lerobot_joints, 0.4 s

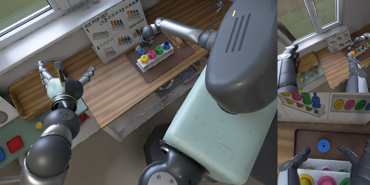R joints 18 34 -15 72 -49 -52 163, 587 -398 848, 31 -8 -95, -22 -97 1, 71, tips 0 -45 145, 23 103 129, 0 44 146, -23 102 129. L joints 78 66 -41 144 -67 -12 -160, 498 122 1407, 70 -56 -45, -70 -65 -28, 126, tips 0 76 145, 23 -74 147, 0 -74 147, -23 -74 147. Torso joints 917. Base. Camera 130 212 1902, 25 -28 -93, -83 -56 -6
{"right_j1.pos": 17.8, "right_j2.pos": 33.8, "right_j3.pos": -15.3, "right_j4.pos": 72.2, "right_j5.pos": -49.4, "right_j6.pos": -52.0, "right_j7.pos": 162.6, "right_grip.pos": 56, "right_thumb_x.pos": 0.0, "right_thumb_y.pos": -45.0, "right_thumb_z.pos": 144.7, "right_index_x.pos": 23.0, "right_index_y.pos": 102.5, "right_index_z.pos": 129.1, "right_middle_x.pos": 0.0, "right_middle_y.pos": 43.6, "right_middle_z.pos": 146.1, "right_ring_x.pos": -23.0, "right_ring_y.pos": 102.2, "right_ring_z.pos": 129.3, "left_j1.pos": 78.4, "left_j2.pos": 65.8, "left_j3.pos": -41.4, "left_j4.pos": 144.3, "left_j5.pos": -66.7, "left_j6.pos": -12.1, "left_j7.pos": -160.1, "left_grip.pos": 100, "left_thumb_x.pos": 0.0, "left_thumb_y.pos": 75.8, "left_thumb_z.pos": 144.9, "left_index_x.pos": 23.0, "left_index_y.pos": -74.1, "left_index_z.pos": 146.5, "left_middle_x.pos": 0.0, "left_middle_y.pos": -74.1, "left_middle_z.pos": 146.5, "left_ring_x.pos": -23.0, "left_ring_y.pos": -74.1, "left_ring_z.pos": 146.5, "t1.pos": 916.5, "forward.pos": 0.0, "left.pos": 0.0, "turn_left.pos": 0.0}

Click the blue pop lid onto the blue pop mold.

{"right_j1.pos": 17.4, "right_j2.pos": 33.0, "right_j3.pos": -14.8, "right_j4.pos": 71.3, "right_j5.pos": -47.5, "right_j6.pos": -52.0, "right_j7.pos": 160.0, "right_grip.pos": 51, "right_thumb_x.pos": 0.0, "right_thumb_y.pos": -40.0, "right_thumb_z.pos": 144.7, "right_index_x.pos": 23.0, "right_index_y.pos": 102.5, "right_index_z.pos": 129.2, "right_middle_x.pos": 0.0, "right_middle_y.pos": 38.6, "right_middle_z.pos": 146.1, "right_ring_x.pos": -23.0, "right_ring_y.pos": 102.2, "right_ring_z.pos": 129.3, "left_j1.pos": 78.6, "left_j2.pos": 65.7, "left_j3.pos": -41.4, "left_j4.pos": 144.2, "left_j5.pos": -66.8, "left_j6.pos": -12.0, "left_j7.pos": -160.1, "left_grip.pos": 100, "left_thumb_x.pos": 0.0, "left_thumb_y.pos": 75.8, "left_thumb_z.pos": 144.9, "left_index_x.pos": 23.0, "left_index_y.pos": -74.1, "left_index_z.pos": 146.5, "left_middle_x.pos": 0.0, "left_middle_y.pos": -74.1, "left_middle_z.pos": 146.5, "left_ring_x.pos": -23.0, "left_ring_y.pos": -74.1, "left_ring_z.pos": 146.5, "t1.pos": 915.5, "forward.pos": 0.1, "left.pos": 0.0, "turn_left.pos": 0.0}
